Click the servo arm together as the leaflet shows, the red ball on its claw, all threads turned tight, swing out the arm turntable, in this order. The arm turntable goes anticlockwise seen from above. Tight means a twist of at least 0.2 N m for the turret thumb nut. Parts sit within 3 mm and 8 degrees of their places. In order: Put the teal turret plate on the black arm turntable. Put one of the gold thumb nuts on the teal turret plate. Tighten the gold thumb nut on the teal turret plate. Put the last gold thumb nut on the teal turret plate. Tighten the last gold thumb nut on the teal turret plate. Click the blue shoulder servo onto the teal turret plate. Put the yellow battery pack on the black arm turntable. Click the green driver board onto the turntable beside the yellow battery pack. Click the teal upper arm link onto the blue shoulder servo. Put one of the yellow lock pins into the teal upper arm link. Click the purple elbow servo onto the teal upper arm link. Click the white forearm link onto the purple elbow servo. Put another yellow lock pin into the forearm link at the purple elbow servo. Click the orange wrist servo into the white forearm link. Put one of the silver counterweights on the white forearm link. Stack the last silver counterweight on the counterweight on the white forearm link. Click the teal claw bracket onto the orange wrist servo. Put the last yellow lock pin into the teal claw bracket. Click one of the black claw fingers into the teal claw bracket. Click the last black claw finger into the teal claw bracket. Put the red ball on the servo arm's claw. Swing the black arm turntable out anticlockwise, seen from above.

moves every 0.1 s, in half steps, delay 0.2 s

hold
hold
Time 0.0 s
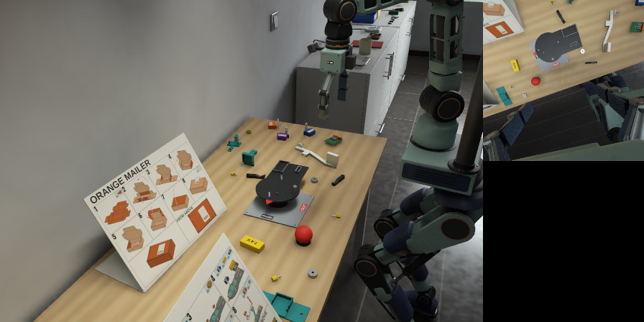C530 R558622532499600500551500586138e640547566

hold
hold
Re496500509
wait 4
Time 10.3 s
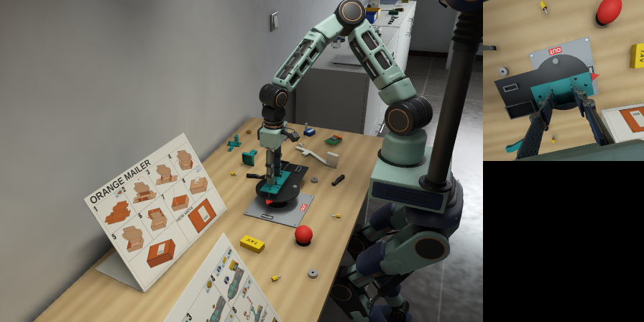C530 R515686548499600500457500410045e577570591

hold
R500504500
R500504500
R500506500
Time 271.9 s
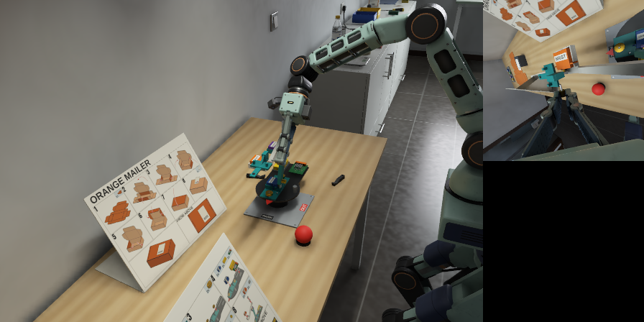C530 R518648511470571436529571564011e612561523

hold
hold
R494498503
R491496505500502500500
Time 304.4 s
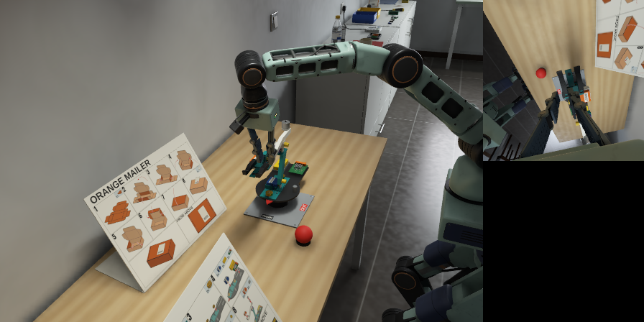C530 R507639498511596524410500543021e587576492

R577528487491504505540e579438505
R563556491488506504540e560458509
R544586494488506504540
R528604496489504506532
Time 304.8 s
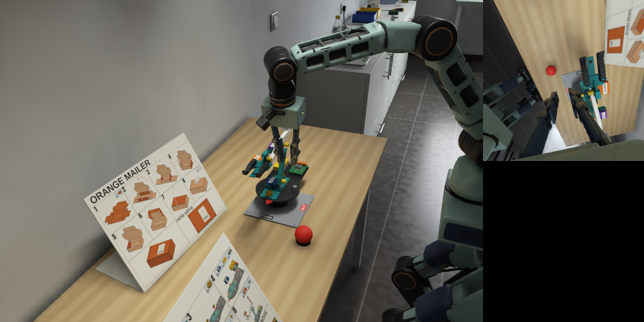C530 R523640496508598519410498544032e604561493

R518614495489504506500
R514616498488504504500
R512612498488504504500
R512608496489504506500
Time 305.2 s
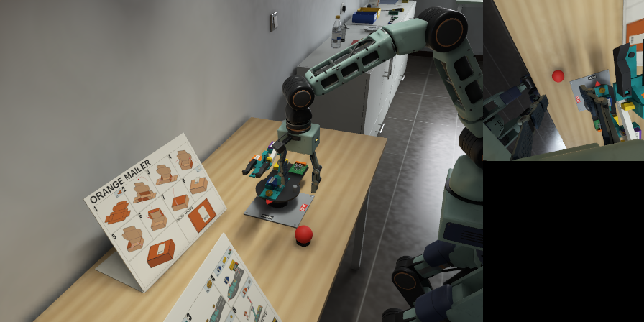C530 R530662494504599511412499548076e608559495

R510592499491504505500
R508572499493504505500
R506550499494502503500
R504530499
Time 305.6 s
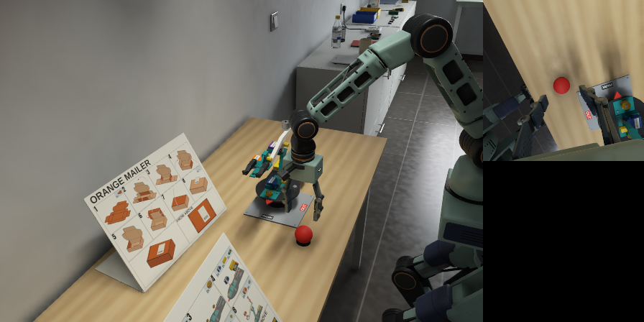C530 R533685494502600503414500550076e601563498

R502512500
R500502500500500502500
hold
hold
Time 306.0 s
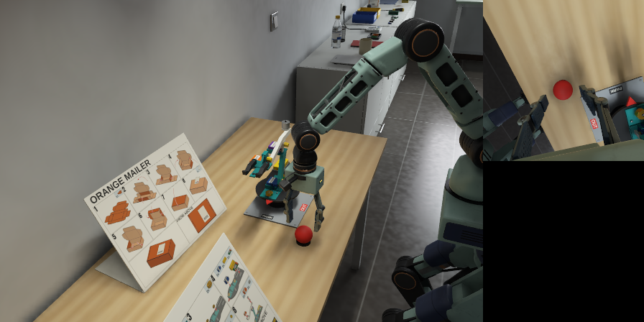C530 R533693494501600500414500551076e599565499

hold
R502518500
R502536500
R502542500
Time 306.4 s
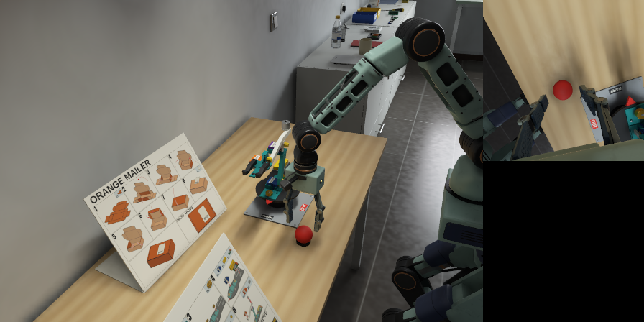C530 R533693494500600500414499551076e599565499

R500536500
R500528500
R500518500
R500508500
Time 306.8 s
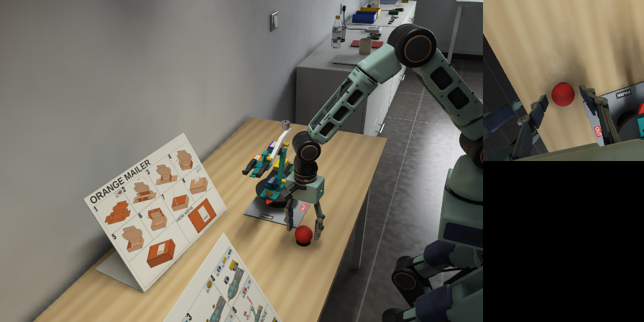C530 R534702494500600500414500551076e595568499

hold
hold
hold
R500500500500500500475
hold
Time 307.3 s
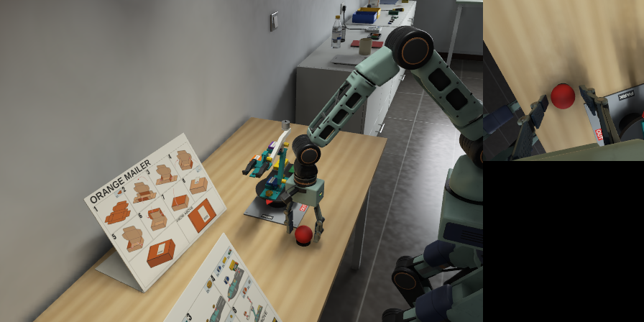C530 R534703494500600500414500551076e593569499

hold
hold
hold
R500500500500500500497
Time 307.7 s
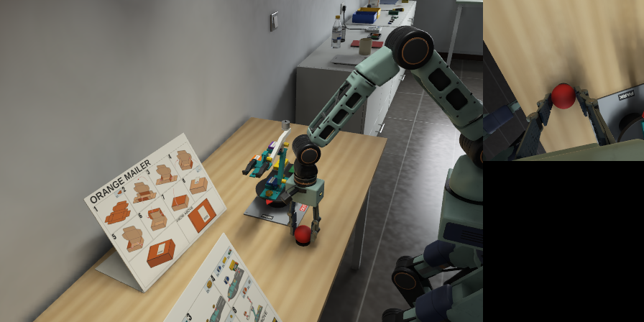C530 R534703494500600500414500551053e593569499

hold
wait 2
R500478500
R500452500
R498430500500502500500
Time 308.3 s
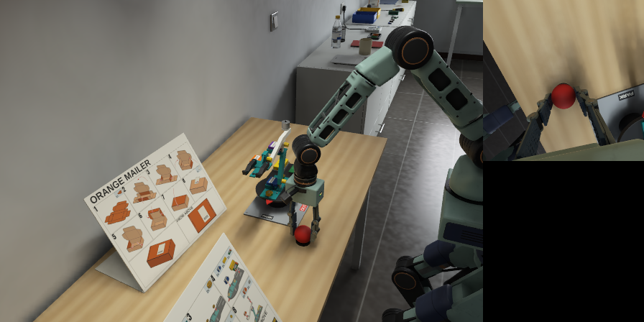C530 R534703494500600500414500551052e593569499

R496422501
R494416499
R496410499500502498500
R496410501
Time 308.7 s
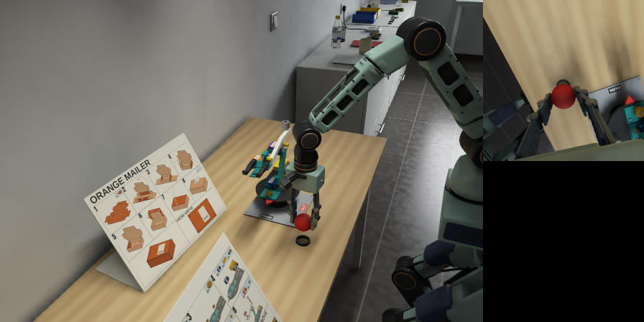C530 R533690494500600500415500552052e601564499

R494408501500502500500
R494410501500502500500
R494410499500502500500
R486410500500502498500
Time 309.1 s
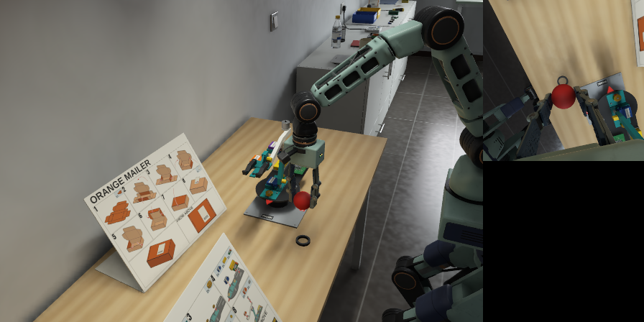C530 R532670494500600500415500553052e609558499

R478412501500504498500
R464422501
R450428501500502500500
R434444502
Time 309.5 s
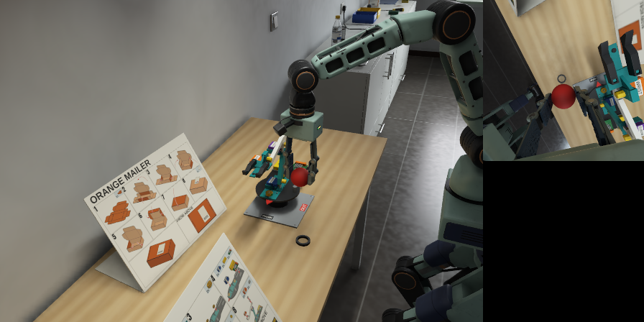C530 R530650494500600500416500555052e614556499

R422458503500502500500
R414470504
R412480505502502500500
R422494503502502500500
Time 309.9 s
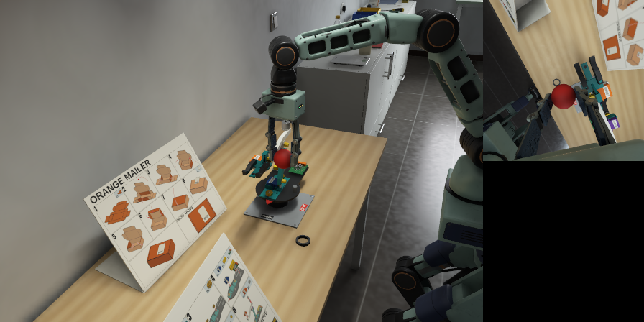C530 R516636494500600500417500556052e604561499

R436506503
R460516504500502502500
R484522502
hold
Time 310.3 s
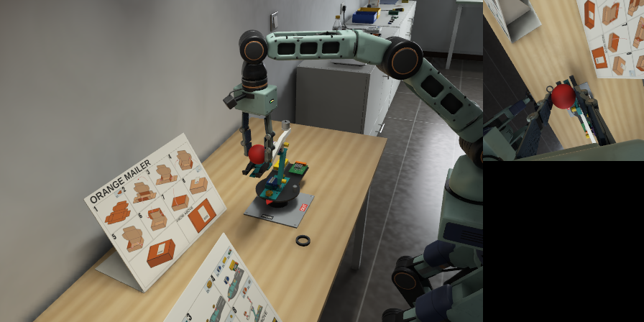C530 R500633495501600501418500557052e586577498

R498504500
hold
hold
hold
